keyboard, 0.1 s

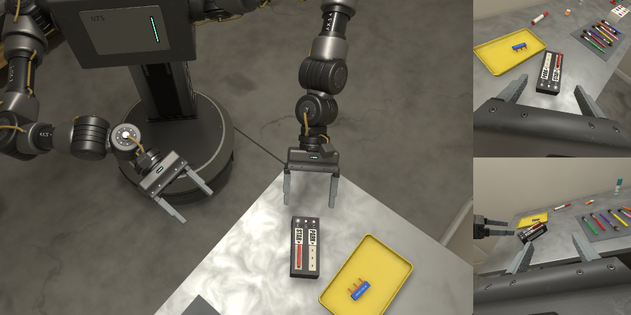R -122 879 340, 73 28 -62, -65 0 -76, 76. L 136 920 364, -7 61 -79, -100 0 9, 92. Camera 1026, -3 89 46, 100 3 0

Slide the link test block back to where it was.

L> r1 w1
